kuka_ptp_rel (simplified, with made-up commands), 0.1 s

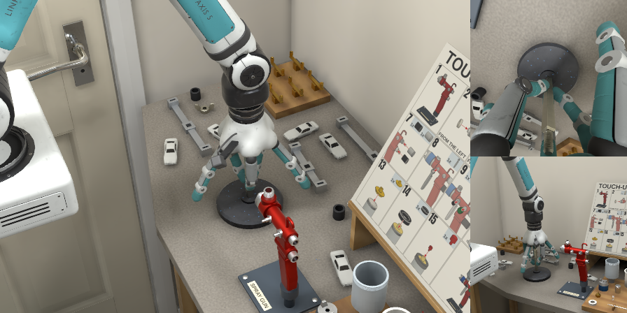R joints 5 28 125 0 27 -78, 479 -39 66, 0 0 -100, 30 95 0, 6, tips 0 -12 146, 96 -31 142, 6 8 147, -6 8 147, -97 -31 142. Torso joints 758. Base. Camera 68 -989 1030, 28 70 -66, 91 -41 -4

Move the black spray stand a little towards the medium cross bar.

PTP_REL {A1 0.02, A2 -0.56, A3 0.13, A4 0.00, A5 0.42, A6 -0.02}
GRIP(2.1)
SET_little({little_x -1.4, little_y -0.6, little_z 0.5})
